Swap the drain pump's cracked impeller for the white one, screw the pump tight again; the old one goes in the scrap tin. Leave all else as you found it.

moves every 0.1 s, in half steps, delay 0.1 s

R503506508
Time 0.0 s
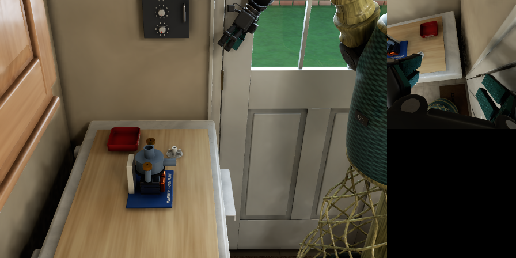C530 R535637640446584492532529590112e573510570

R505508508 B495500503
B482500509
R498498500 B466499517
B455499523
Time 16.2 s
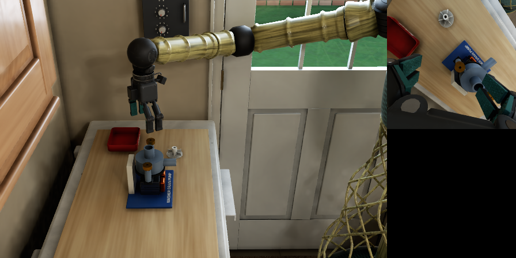C530 R466666547500600500549500413112e543634643

Re480480462
Re476460470
Re474446476
Re474442476
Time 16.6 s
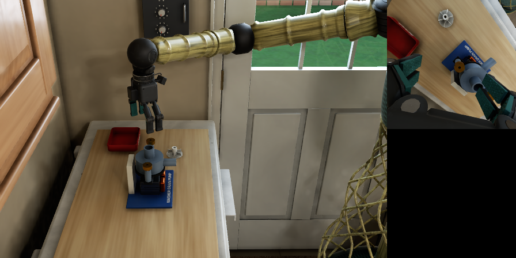C530 R466666547500600501549501413112e542631644

Re474442472
Re474440470
Re474440468
Re476440468
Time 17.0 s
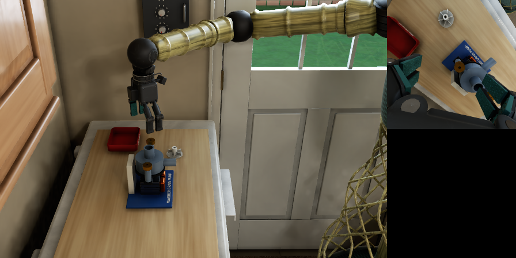C530 R466666547500600501549501413112e541620647

R498502500498500500500e476440466
Re476436464
Re476438460
Re478450458
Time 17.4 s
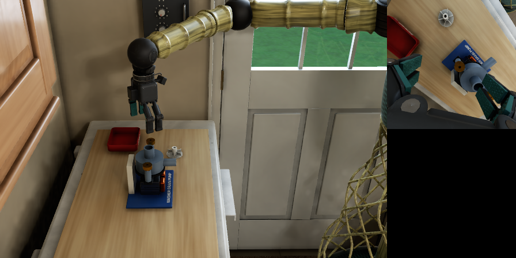C530 R466666547500600500549501413112e539609649

hold
hold
hold
hold
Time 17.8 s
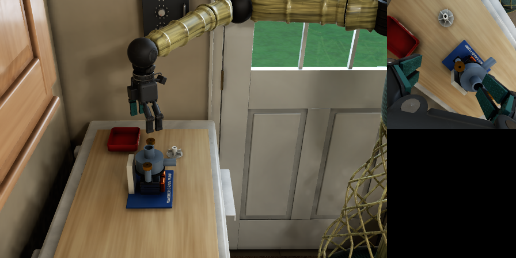C530 R466666547500600500549500413112e539604649

R500504502500500500460
R500504502500500500460
R498504500500500498460
R498504500500500498473
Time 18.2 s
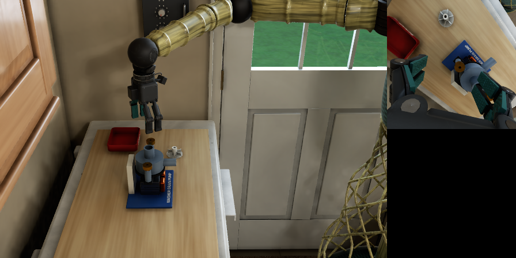C530 R466666547499600500549501413087e539604650

hold
hold
R500506500498500500482
R504518494
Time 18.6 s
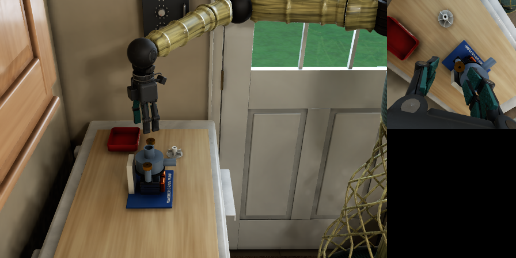C530 R466666547500600501549500413060e539604649

R508530488
R510542484
R510546484
R508544490
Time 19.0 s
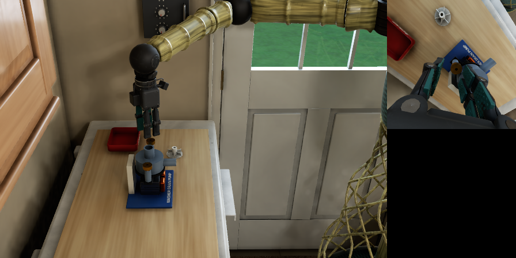C530 R468671544500600500549500413042e539606648

R504536496
R502526498e482504454
R500516500
hold
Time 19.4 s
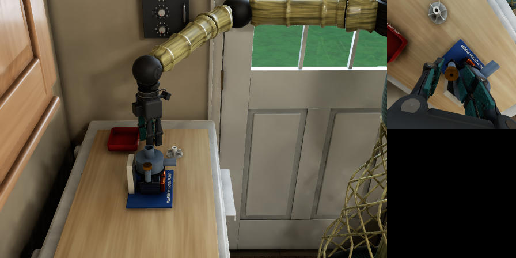C530 R469678543500600500549500413042e539608647

hold
R498504500500500500471
hold
hold
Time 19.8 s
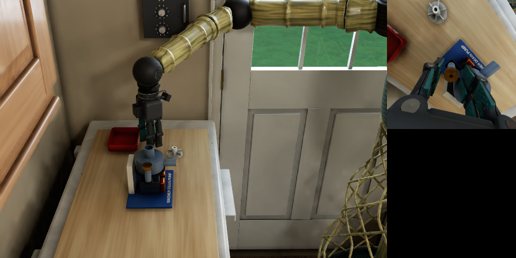C530 R469679543500600500549500413040e539609647

hold
hold
hold
R500504500500458498500
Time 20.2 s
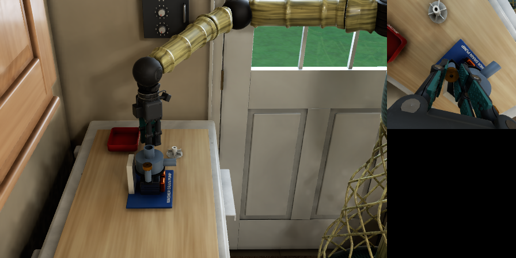C530 R469679543500600500549500413024e539609647

R500504500500416498500e484486460
R500502500500400500500
R500502500500398500500e482486458
R500502500500398500500e482488458
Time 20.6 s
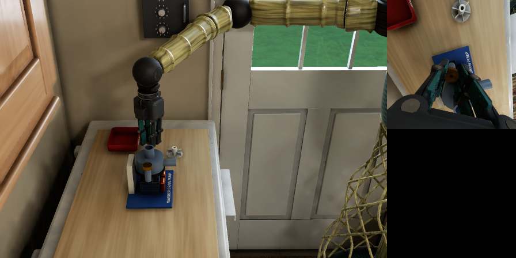C530 R469679543500600500589500454023e538608647

R500502500500400500500
R500502500500400500500e482482458
R500502500500398500500e480488454
R500502500500398500500e480488454
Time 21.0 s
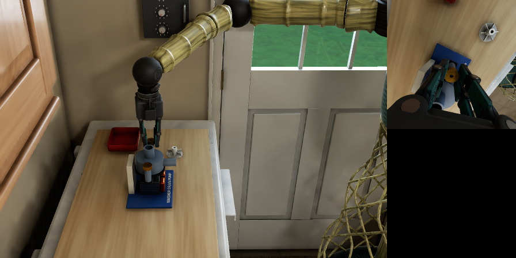C530 R469679543500600500596500527023e538607647

R500502500500400500500e480486454
R500502500500400500500e480486454
R500502500500398500500
R500502500500398500500e480484454
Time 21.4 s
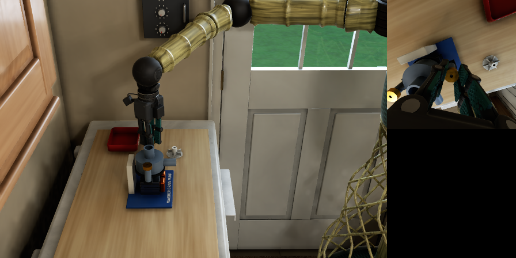C530 R469679543500600500552500585023e538607647

R500502500500398500500e482490456
R500502500500400500500
R500502500500406500500e482482458
R500502500500440500500
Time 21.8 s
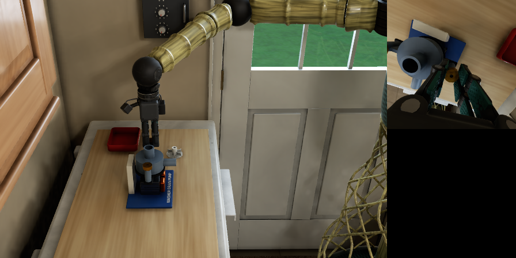C530 R469679543500600500480500598023e538606647

R500502500500478500500
hold
hold
R500502500500512500514
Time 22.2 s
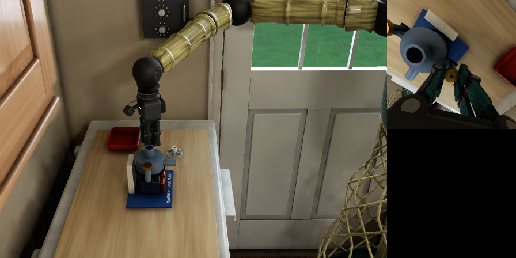C530 R469679543500600500463500593023e538605647

R500502500500530500500e482492456
R498502500500560500500
R498504502500588500500e482494456
R498504502500600500500
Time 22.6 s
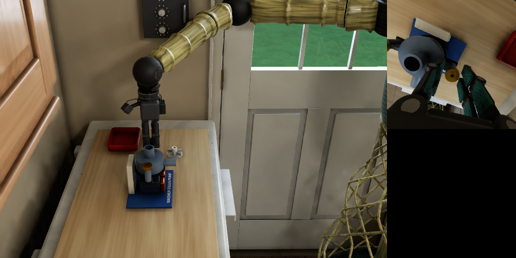C530 R469679542500600500494500600037e538606647

R500506502500602498500e484494458
R498504502498602498500e482496456
R498504502498602500500e484496460
R498502500500602500500
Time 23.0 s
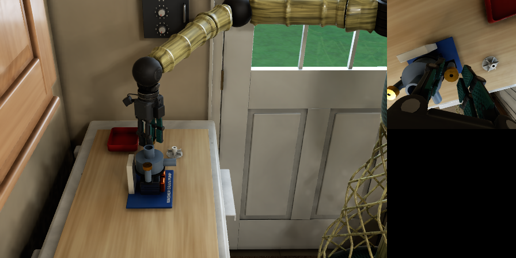C530 R469679543500600500565500576037e538607647

R498502500500602500500e482490456
R498504500500602500500
R498504502500602498500e484496458
R498502502498602498500
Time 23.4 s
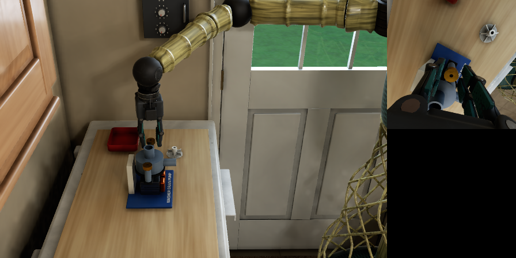C530 R469679543500600500599500511037e538607647

R500506500498602500500e484496460
R500506500500602500500e484500458
R500506502500602498500
R498502502500602498500e482492456
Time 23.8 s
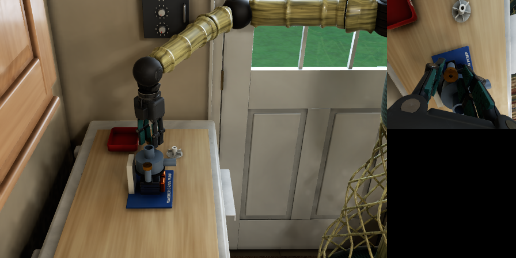C530 R469679543500600500580500439037e539609647

R498502502500602500500
R498504500500602500500e482494456
R498504500500602500500e484498458
R498506500498602500500
